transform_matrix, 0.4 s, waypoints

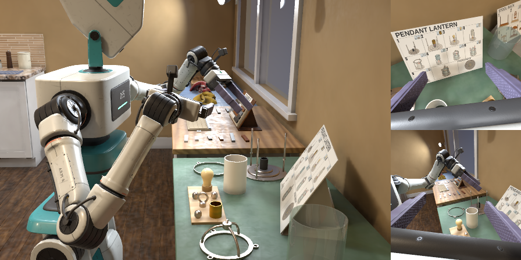R 359 -87 444, 11 99 -12, 96 -14 -24, 128. L 520 242 356, 68 -31 -66, -30 -95 13, 128. Base. Camera 504 -1233 682, -10 96 -27, 99 11 1
right matrix: 0.256 0.960 0.109 0.359 0.089 -0.136 0.987 -0.087 0.963 -0.243 -0.120 0.444; gripper: 0.128
left matrix: 0.669 -0.295 0.682 0.520 -0.105 -0.946 -0.306 0.242 0.736 0.133 -0.664 0.356; gripper: 0.128
base: 0.000 0.000 0.000

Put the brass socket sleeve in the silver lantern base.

right matrix: 0.256 0.961 0.109 0.359 0.089 -0.136 0.987 -0.087 0.963 -0.243 -0.120 0.444
left matrix: 0.639 0.065 0.766 0.562 0.041 -0.998 0.050 0.291 0.768 0.000 -0.640 0.325
